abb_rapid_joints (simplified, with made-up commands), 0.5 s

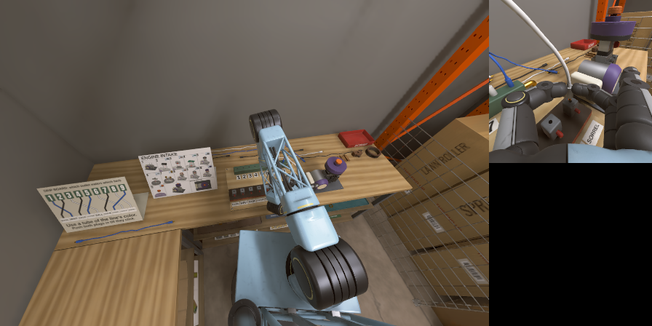R joints -18 77 -7 131 54 -94 122, 584 -124 109, 77 -63 -13, -64 -77 -8, 5, tips 0 -17 157, 30 101 175, 0 12 161, -30 94 176. Torso joints 661. Base. Head 3 53. Camera 14 207 1004, 60 3 -80, 5 -100 0
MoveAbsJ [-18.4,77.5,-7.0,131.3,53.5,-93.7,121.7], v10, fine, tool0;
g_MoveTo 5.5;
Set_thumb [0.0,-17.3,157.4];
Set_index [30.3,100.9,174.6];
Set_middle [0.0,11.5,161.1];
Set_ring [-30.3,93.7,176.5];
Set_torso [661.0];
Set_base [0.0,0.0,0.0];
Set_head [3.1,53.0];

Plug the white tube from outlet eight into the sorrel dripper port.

MoveAbsJ [-18.2,78.4,-7.0,130.6,53.4,-93.7,121.8], v20, fine, tool0;
g_MoveTo 0.0;
Set_thumb [0.0,-10.0,154.1];
Set_index [30.3,107.1,170.4];
Set_middle [0.0,-2.5,152.8];
Set_ring [-30.3,93.8,176.4];
